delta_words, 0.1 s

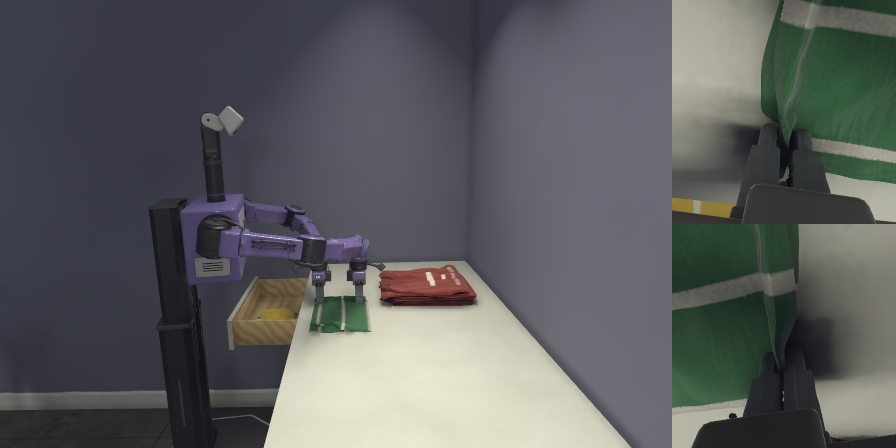R 68 642 1600, 0 100 -4, 2 4 100, 7. L -82 642 1605, 0 100 -4, -3 -4 -100, 12. Base. Camera 1456, -1 21 98, 100 3 0

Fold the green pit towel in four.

R down 2 near 4 tipaway 0 close 5 L down 3 near 5 close 6 B500500500
